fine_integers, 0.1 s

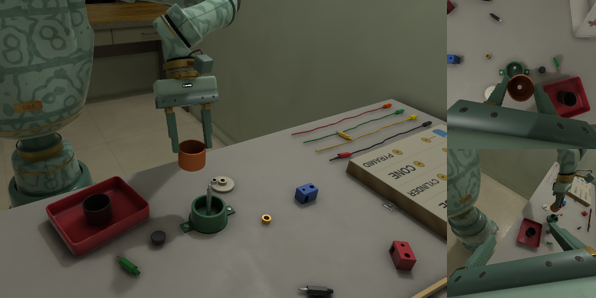R 435 -84 294, -19 72 -66, 72 56 40, 110. L 547 245 154, 48 -11 -87, -23 -97 -1, 51. Base. Camera 1016 7 484, -70 46 -54, 52 85 5
43516,-8358,29365,-9051,-23247,-9083,11000,54708,24549,15374,29686,-3512,7837,5113,0,0,0

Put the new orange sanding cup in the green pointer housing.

43525,-8367,29380,-9043,-23247,-9091,11000,58682,25218,15065,29780,-3328,7963,4759,-13,-10,2
